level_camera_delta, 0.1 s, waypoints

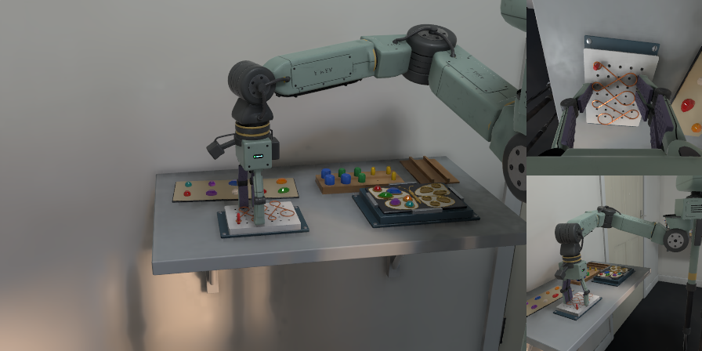R -22 501 1077, 0 100 0, -24 0 97, 68. Camera 537, 0 37 93, 100 1 0

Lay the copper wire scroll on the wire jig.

R500501500500500500497
